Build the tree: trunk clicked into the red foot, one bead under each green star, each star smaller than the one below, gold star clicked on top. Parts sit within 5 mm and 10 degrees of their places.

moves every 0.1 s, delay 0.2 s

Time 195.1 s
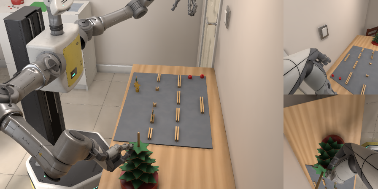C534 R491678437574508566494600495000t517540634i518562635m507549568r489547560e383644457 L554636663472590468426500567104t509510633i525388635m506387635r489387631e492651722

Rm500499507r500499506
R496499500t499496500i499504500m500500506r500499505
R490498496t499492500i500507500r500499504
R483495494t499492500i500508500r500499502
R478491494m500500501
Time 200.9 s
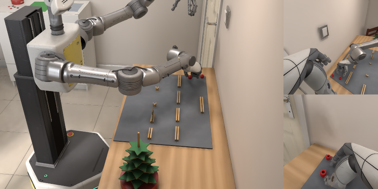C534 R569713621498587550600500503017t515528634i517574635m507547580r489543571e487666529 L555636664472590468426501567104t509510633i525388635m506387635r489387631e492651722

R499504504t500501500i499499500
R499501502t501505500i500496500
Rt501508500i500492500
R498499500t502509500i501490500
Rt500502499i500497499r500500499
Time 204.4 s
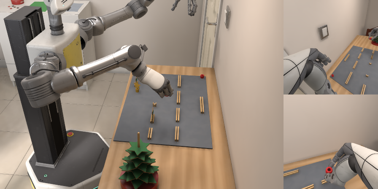C534 R525670509537586535569500428007t516534634i517567635m507549568r489547560e415634462 L554636664472590468426501567104t509510633i525388635m506387635r489387631e492651722

R475483445500512501500
R476484446500512501500
R476484446500513500500
R476485446500514500500
R476486446499514501500
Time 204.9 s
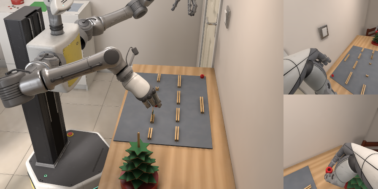C534 R513661478544586526552500414007t516534634i517567635m507549568r489547560e395633460 L554636664472590468426501567104t509510633i525388635m506387635r489387631e492651722

R477487448499514501500
R478489451499515500500
R482494461499513500500
R487499472499511501500
R492506484499507501500
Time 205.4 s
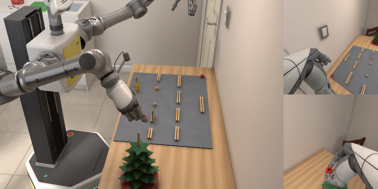C534 R501654449549586514528500404007t516534634i517567635m507549568r489547560e384632460 L554636664472590468426501567104t509510633i525388635m506387635r489387631e492651722

R497510495
R499507500
R499502501
hold
hold
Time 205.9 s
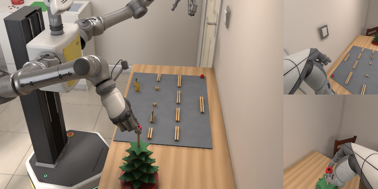C534 R498657440549587509518500402007t516534634i517567635m507549568r489547560e383633461 L555636663472590468426500567104t509510633i525388635m506387635r489387631e492651722

hold
hold
R500499502
R500498503t500508498
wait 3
R499501501
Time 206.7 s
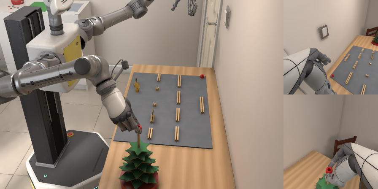C534 R498657441549587508517500402007t516535634i517568635m507549568r489547560e383633461 L555636664472590468426501567104t509510633i525388635m506387635r489387631e492651722

R499503502
R499504502
R499506501
R499507501
R499508501
R499514501
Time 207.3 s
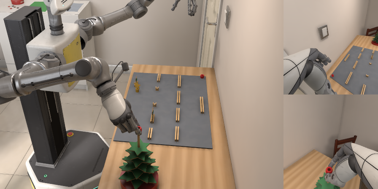C534 R498660441549587508517500402007t516535634i517568635m507549568r489547560e382633461 L555636664472590468426501567104t509510633i525388635m506387635r489387631e492651722

R498521500
R499522500
R499520501
R499516501
R498512501t500506498i500496499
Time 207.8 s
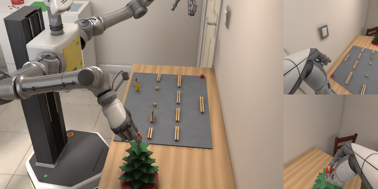C534 R498668441549587508518500402007t516535634i517568635m507549568r489547560e381633461 L555636664472590468426501567104t509510633i525388635m506387635r489387631e492651722

R498506501t500502500i500498500
R499502500t500499500i501500500
Ri501500500
Rt500499500i500501500
Rt500499500
